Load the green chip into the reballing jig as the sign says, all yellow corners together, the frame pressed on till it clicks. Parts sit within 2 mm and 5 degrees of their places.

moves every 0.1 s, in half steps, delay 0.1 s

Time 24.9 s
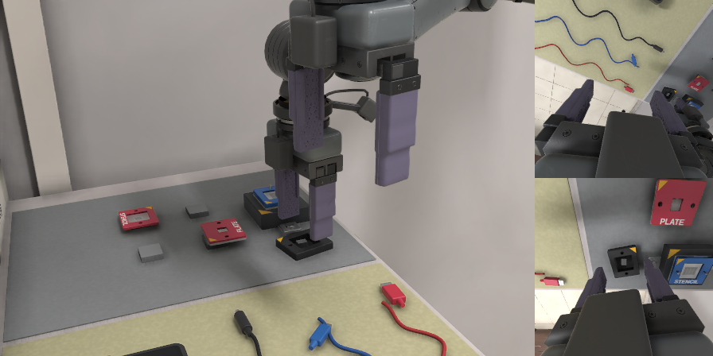C522 R508589429500600500448500585063e571519490 L516547376500600500442500582094e602518378

hold
hold
R498510500e503498488
R500520500e504498482
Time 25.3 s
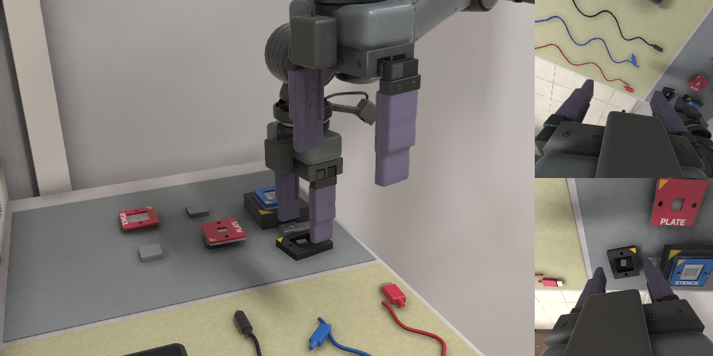C522 R509589429500600500448500585063e571519490 L516547376500600500442500582094e602518378

R500522498
R500520500
R500514502
R500510500
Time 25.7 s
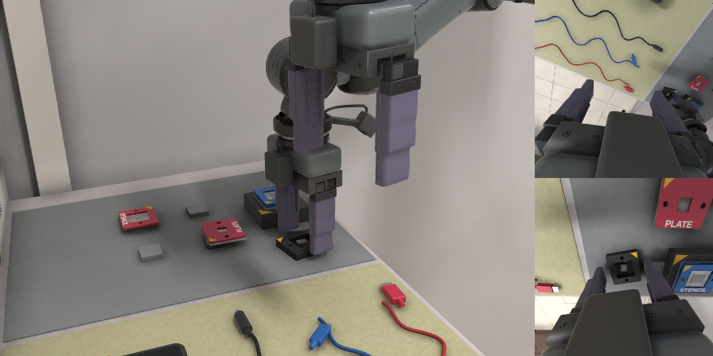C522 R508593429500600500448500585063e572519487 L516547376500600500442500582094e602518378

R500504500
hold
hold
R500500500500500500474
hold
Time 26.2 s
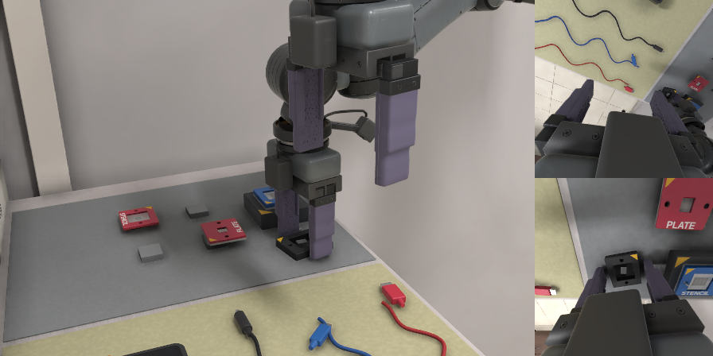C522 R508595429500600500448500585063e572519487 L515547376500600500442500582094e602518378

hold
hold
hold
hold
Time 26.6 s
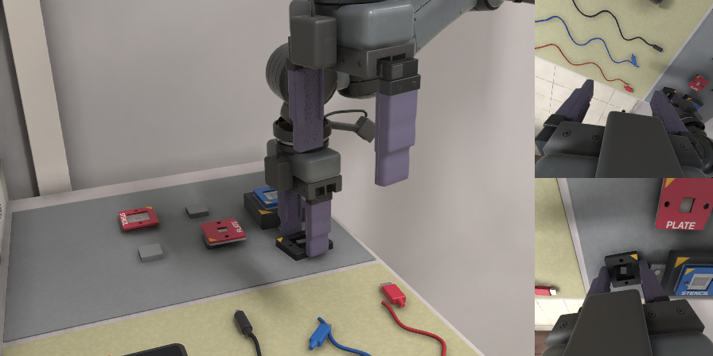C522 R508595429500600500448500585048e572519487 L515547376500600500442500582094e602518378

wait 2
R500486500
R500470500
R500454502500498500500
R499444504500494500500
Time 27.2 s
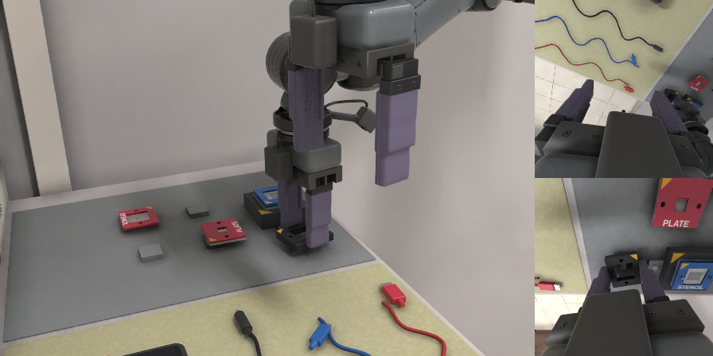C522 R508590429500600500448500585048e572519488 L516547376500600500442500582094e602518378

R495450513500478500500
R490464526500460500500
R487482540500440498500
R482496551500422498500
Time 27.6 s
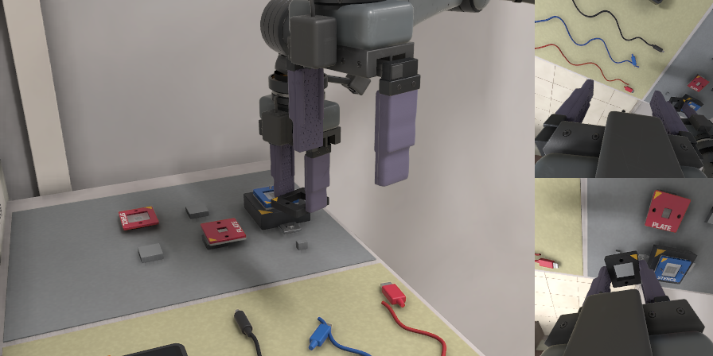C522 R507581434500600500430500571048e570520495 L515547376500600500442500582094e602518378

R480500555500416500500
R480500555500416502500
R482502555500416500500
R482506553500418500500
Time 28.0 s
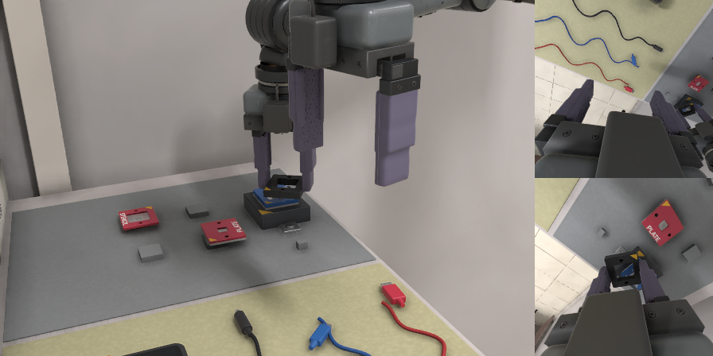C522 R503581445500600500401500516048e574520500 L516547376500600500442500582094e602518378

R484512544500430500500
R489516532500446500500
R494514519500468500500
R498510508500488500500
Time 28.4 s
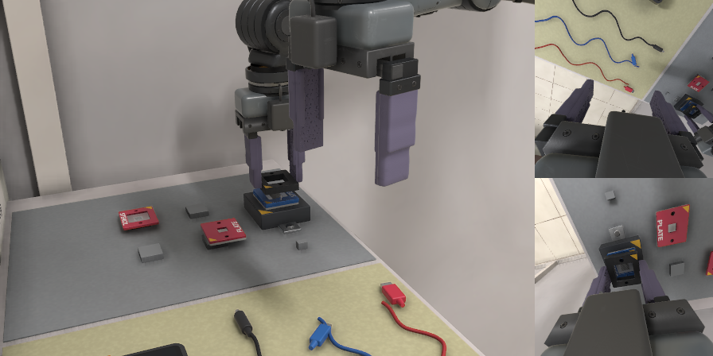C522 R500583454500600500405500468048e576520501 L515547376500600500442500582094e602518378

hold
hold
hold
R498502500
R498504500
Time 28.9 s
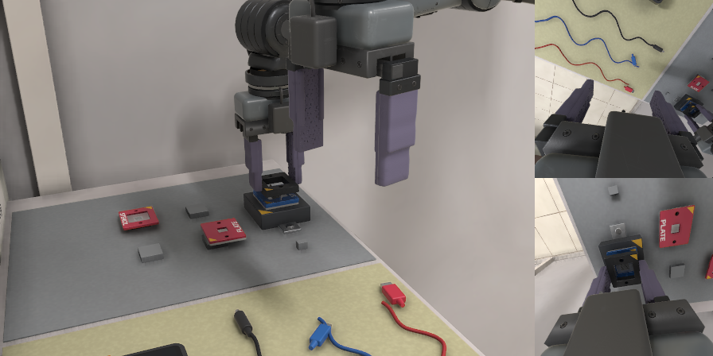C522 R500584455500600500406500466048e576520502 L516547376500600500442500582094e602518378

R500506500
R500508500
R500508500
R500508500
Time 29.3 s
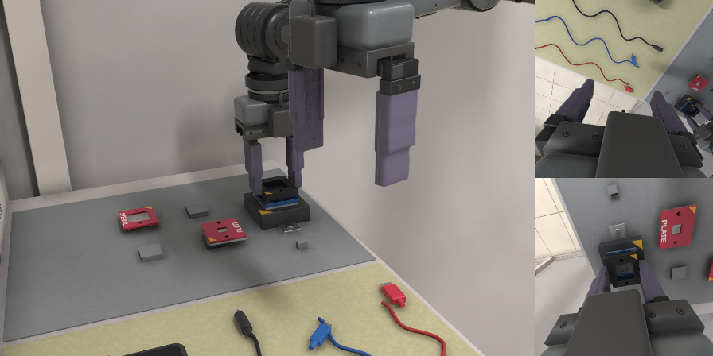C522 R500586455500600500406500466048e576520502 L516547376500600500442500582094e602518378

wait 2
R500510500
R500516500
R500522500
R500526500
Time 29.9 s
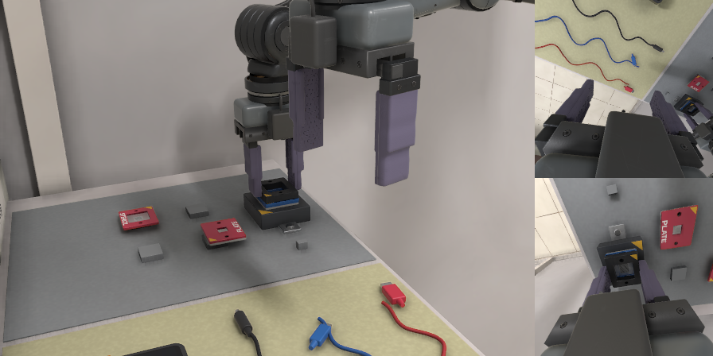C522 R500586455501600500406501466048e576520502 L516547376500600500442500582094e602518378

R500526500
R500524500
R500522500
hold
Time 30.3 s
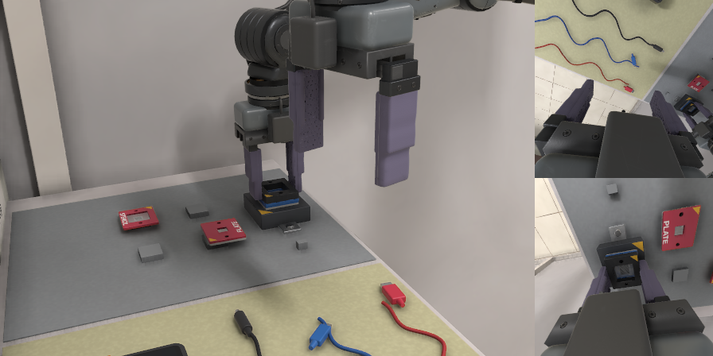C522 R500587455501600500406501466049e575520501 L516547376500600500442500582094e602518378

hold
R500510500
R500502500
R500498500
hold
R500496500
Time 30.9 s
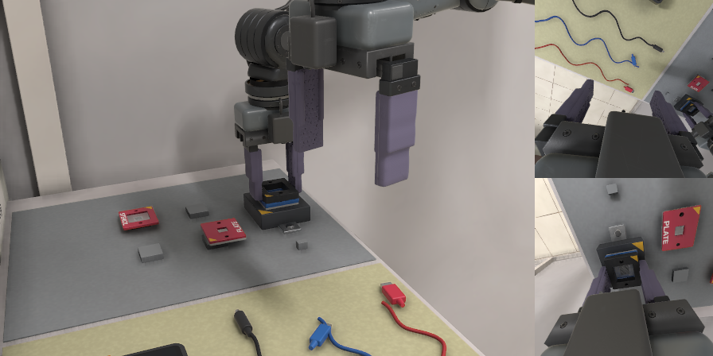C522 R500588455501600500406501466048e575520502 L515547376500600500442500582094e602518378

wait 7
R500498500
R500500500500500502515
hold
hold
hold
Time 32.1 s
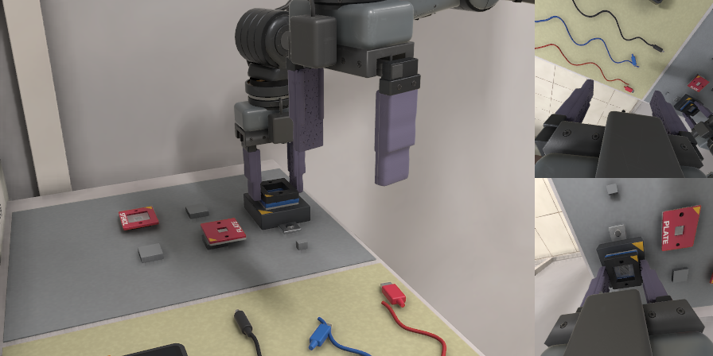C522 R500587454500600500406500466059e575520502 L515547376500600500442500582094e602518378

R500498500
R500484500
R500464500
R500444500
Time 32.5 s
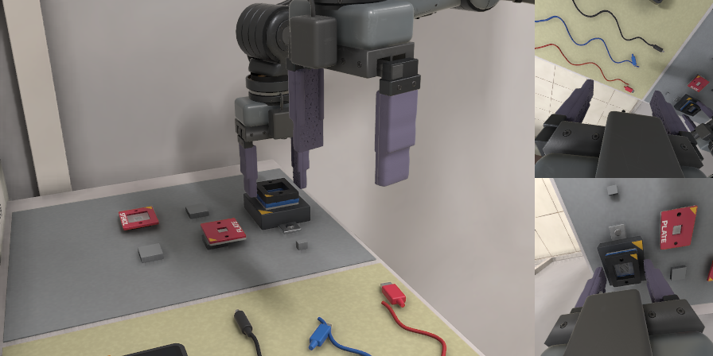C522 R500585454500600500406500466063e576520502 L516547376500600500442500582094e602518378

R500434500
R500440500
R500456500
R500476500
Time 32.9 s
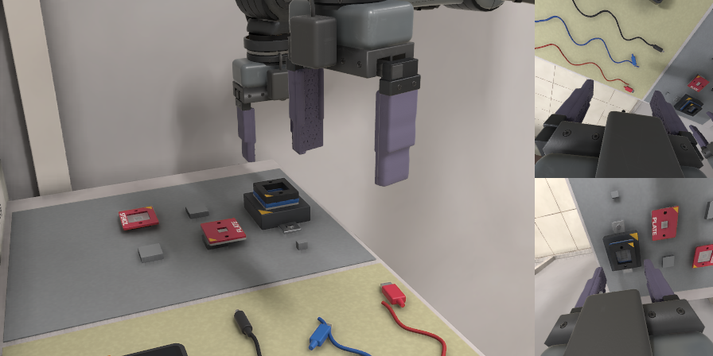C522 R499572454500600500406500466063e578520501 L515547376500600500442500582094e602518378

hold
hold
hold
hold
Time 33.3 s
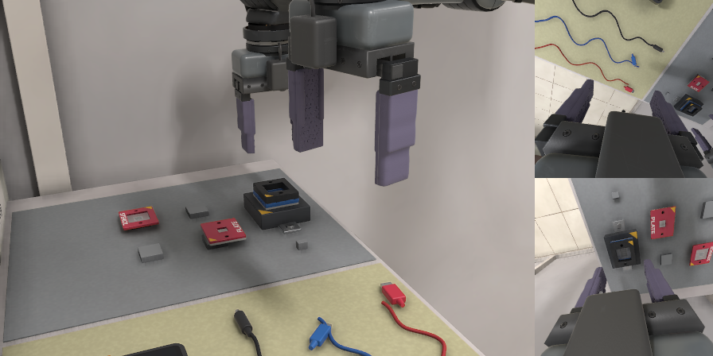C522 R500570455500600500406500466063e578520500 L515547376500600500442500582094e602518378

hold
hold
hold
hold
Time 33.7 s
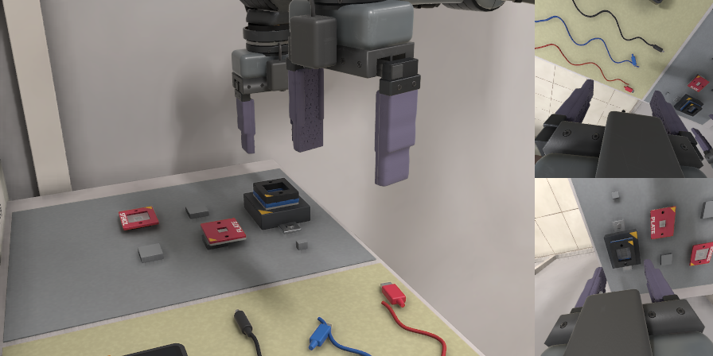C522 R500570455500600500406500466063e578520500 L515547376500600500442500582094e602518378

hold
hold
hold
hold
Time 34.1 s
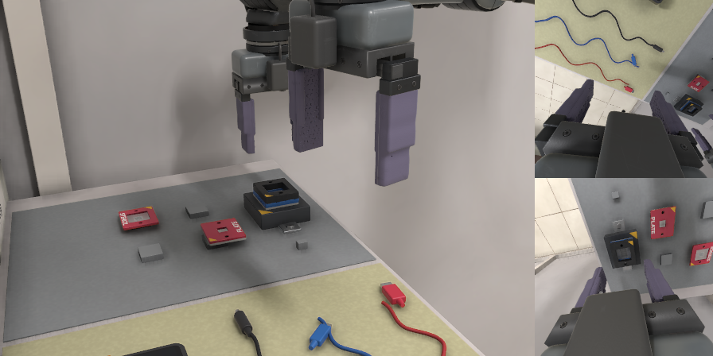C522 R500570455500600500406500466063e578520500 L515547376500600500442500582094e602518378

done
